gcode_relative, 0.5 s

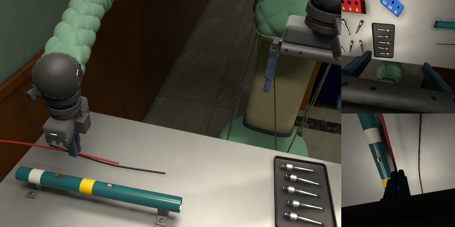R 998 -419 972, 0 -5 -100, -99 -16 1, 4. L 893 24 1192, 0 0 -100, 0 -100 0, 110. Camera 1381 -28 1515, -70 -28 -65, -37 93 1

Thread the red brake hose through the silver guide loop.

T1 G91 G1 X40.6 Y-16.8 Z-27.0 A-0.7 B-0.1 C0.0 S0.0
T2 G91 G1 X0.1 Y0.0 Z0.0
